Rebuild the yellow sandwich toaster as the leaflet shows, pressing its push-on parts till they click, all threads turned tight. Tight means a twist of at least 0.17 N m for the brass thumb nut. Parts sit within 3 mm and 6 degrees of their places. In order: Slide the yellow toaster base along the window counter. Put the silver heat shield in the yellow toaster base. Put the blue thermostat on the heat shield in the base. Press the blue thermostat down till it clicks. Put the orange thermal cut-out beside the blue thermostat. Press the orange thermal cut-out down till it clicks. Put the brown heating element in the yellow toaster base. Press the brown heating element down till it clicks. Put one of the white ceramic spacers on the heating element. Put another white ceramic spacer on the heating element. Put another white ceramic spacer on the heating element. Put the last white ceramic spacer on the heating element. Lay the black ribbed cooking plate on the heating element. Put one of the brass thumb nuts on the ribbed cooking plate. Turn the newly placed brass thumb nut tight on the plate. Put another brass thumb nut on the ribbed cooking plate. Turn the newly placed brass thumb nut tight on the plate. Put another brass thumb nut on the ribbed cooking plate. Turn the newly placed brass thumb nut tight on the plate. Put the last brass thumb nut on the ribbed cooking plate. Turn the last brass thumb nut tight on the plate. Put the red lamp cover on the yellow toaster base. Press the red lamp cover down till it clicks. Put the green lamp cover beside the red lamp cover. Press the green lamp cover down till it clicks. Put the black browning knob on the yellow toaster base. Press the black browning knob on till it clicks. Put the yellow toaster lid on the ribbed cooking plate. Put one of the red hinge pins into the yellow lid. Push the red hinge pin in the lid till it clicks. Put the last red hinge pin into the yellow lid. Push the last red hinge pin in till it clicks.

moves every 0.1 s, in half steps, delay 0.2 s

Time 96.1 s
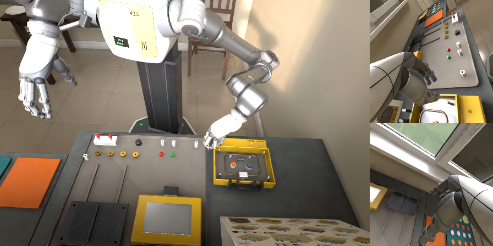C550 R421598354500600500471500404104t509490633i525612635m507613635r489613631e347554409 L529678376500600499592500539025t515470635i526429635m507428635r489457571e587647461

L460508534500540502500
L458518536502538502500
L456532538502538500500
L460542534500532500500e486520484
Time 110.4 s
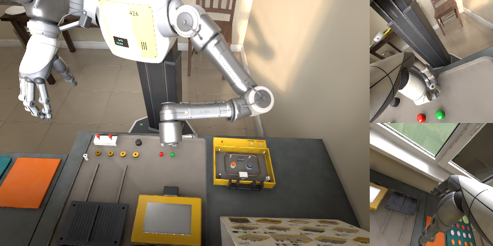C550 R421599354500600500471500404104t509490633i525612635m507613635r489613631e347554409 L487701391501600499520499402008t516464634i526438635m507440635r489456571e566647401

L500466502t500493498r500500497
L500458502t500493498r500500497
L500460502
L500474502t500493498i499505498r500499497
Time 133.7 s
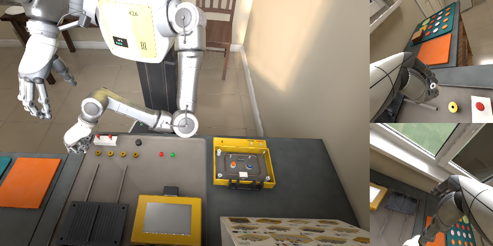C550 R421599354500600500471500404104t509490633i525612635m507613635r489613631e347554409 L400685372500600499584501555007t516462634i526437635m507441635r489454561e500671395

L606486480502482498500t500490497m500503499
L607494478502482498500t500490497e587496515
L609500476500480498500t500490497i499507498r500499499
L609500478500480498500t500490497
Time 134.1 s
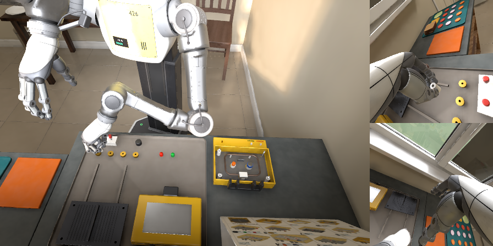C550 R421598354500600500471500404104t509490633i525612635m507613635r489613631e347554409 L421678369499600500576501565007t517462634i526437635m507441635r489454561e516672397

L608500482500482498500t500490497
L608498484498482498500t500490497
L607500486498480498500t500490497
L607500488500480498500t500491497
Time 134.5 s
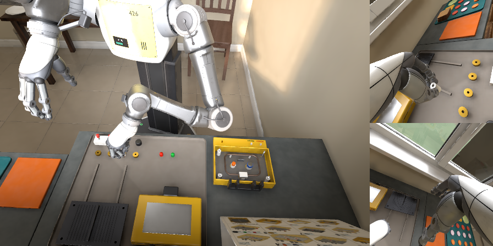C550 R421598354500600500471500404104t509490633i525612635m507613635r489613631e347554409 L444678363499600500566500575007t517462634i526437635m507441635r489453560e535671403

L606498492500482498500t500491497
L608498494500482498500t500491497
L608500498500482500500t500491498
L607498500500482500500t500492498i498506498m500502499
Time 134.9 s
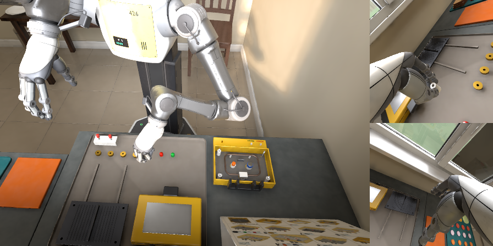C550 R421598354500600500471500404104t509490633i525612635m507613635r489613631e347554409 L467678360500600500555500583007t517462634i526437635m507441635r489453560e553667413

L607498502498482498500t500491497i498507498
L607498504498482498500t500490497e543490577
L606498506500482498500t500490497i499508498m500503499e492540592
L606500510500482498500t500490497e478544592
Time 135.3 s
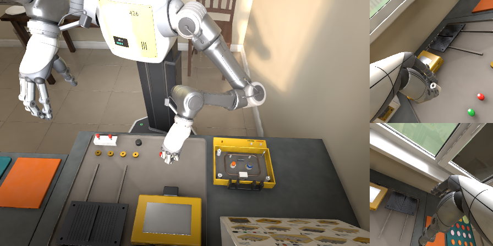C550 R421598354500600500471500404104t509490633i525612635m507613635r489613631e347554409 L491678359499600500544500590007t517462634i526437636m507441635r489453560e570661428

L607500514500482498500t500490497e504510581
L607500516500484498500t500490497i498508497e527484573
L606500518500484498500t500490497
L606500520500482498500t500490497
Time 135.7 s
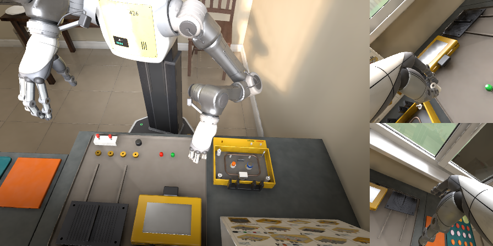C550 R421598354500600500471500404104t509490633i525612635m507613635r489613631e347554409 L514678361499600500531500595006t517462634i526437636m507441635r489453560e571665448

L604498524498484498500t500490497
L603498526498484498500t500490497
L605498528500484498500t500490497
L605498528500484498500t500490497
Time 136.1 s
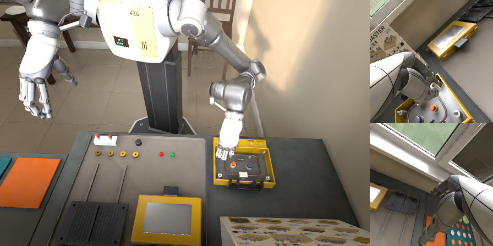C550 R421598354500600500471500404104t509490633i525612635m507613635r489613631e347554409 L538679365499600500520500598006t517462634i526437636m507441635r489453560e577660464

L605498528500484498500t500490497
L603500528500484498500t500490497
L601506527500484498500t500490497e498488540
L593514526500486498500t500490497
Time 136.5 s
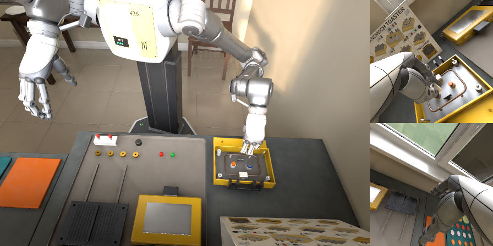C550 R421598354500600500471500404104t509490633i525612635m507613635r489613631e347554409 L561678370500600500508500600006t517462634i526437636m507441635r489453560e580653478

L568526520500490500500t500490497
L541530512498494498500t500490497
L517520507498496498500t500490497
Lt500492498m500501500
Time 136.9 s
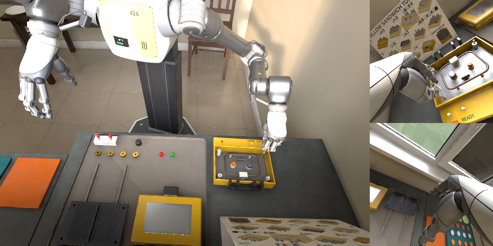C550 R421598354500600500471500404104t509490633i525612635m507613635r489613631e347554409 L581683375499600500498500600006t517462634i526437636m507441635r489453560e579652486

L498498502t500493498i498506498
Lt500493498
Lt500493498i499506498r500501501
Lt500493498
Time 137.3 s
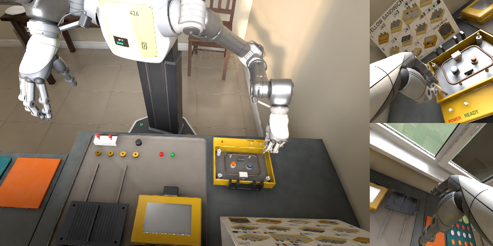C550 R421599354500600500471500404104t509490633i525612635m507613635r489613631e347554409 L583685375500600500497500600007t516462634i526437636m507441635r489453560e578652487

Lt500493498
L496496501t500493498
Lt500493498
Lt500493498
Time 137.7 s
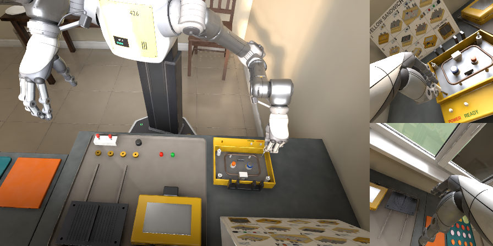C550 R421599354500600500471500404104t509490633i525612635m507613635r489613631e347554409 L583685375500600500497500600007t516462634i526437636m507441635r489454561e578652487

Lt500493498
Lt500493498
L500500502t500493498
L502502502t500493498
L501504504t500493498
L499504504t500493498
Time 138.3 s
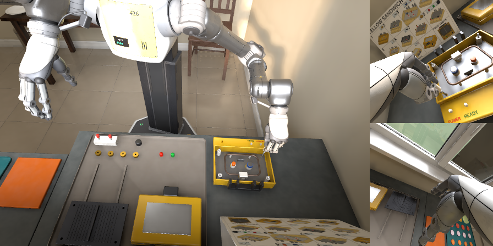C550 R421598354500600500471500404104t509490633i525612635m507613635r489613631e347554409 L582685375500600500497500600007t516462634i526437636m507441635r489454561e578652486

L500502502t500493498
L500502502t500493498
L498504502t500493498
L498506502t500493498
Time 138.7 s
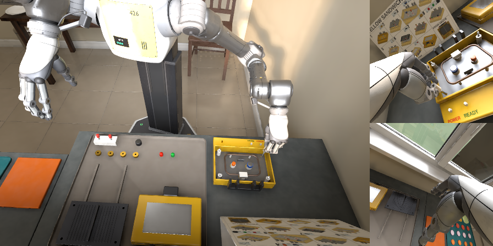C550 R421598354500600500471500404104t509490633i525612635m507613635r489613631e347554409 L583686375500600500497500600007t516462634i526437636m507441635r489454561e578653487

hold
L499500504
hold
hold
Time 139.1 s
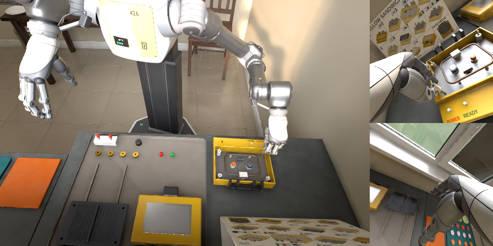C550 R421599354500600500471500404104t509490633i525612635m507613635r489613631e347554409 L583687375500600500497500600007t516462634i526437636m507441635r489454561e577653487

hold
L500508502
L498518502
L498520502
L498518502t500495499i499504499m500501500
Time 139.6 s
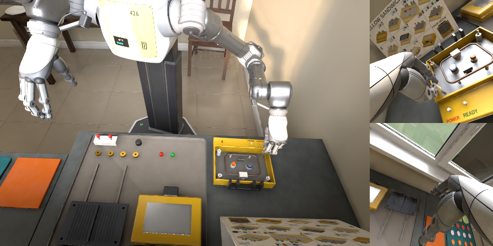C550 R421598354500600500471500404104t509490633i525612635m507613635r489613631e347554409 L583689375500600500497500600007t516462634i526437636m507441635r489454561e577654487

L500512502t500498500i500501500m500501500
Lt500501500i500499500m500499500
hold
Li500499500m500499500
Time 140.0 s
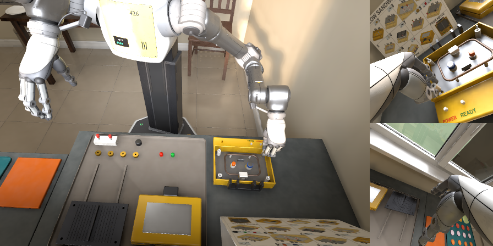C550 R421599354500600500471500404104t509490633i525612635m507613635r489613631e347554409 L583693375500600500497500600008t516463634i526437636m507441636r489454561e575656487

Lt500501500i500499500m500498500
Lt500503500i500497500m500496500
Lt499505500i500495500m500492500r500501503
Lt499506500i499496500m500493500r500501506
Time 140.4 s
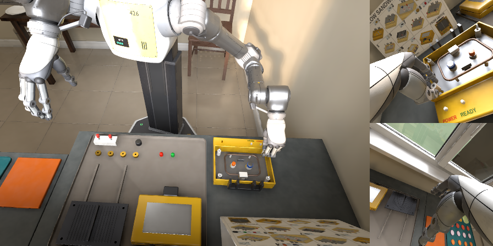C550 R421598354500600500471500404104t509490633i525612635m507613635r489613631e347554409 L583693375500600500497500600010t516464634i527435636m507440636r489454561e575656487

Lt499506500r500501506
Lt499504500r500501506
Lt500502500r500501505
Lt500498500r500501503
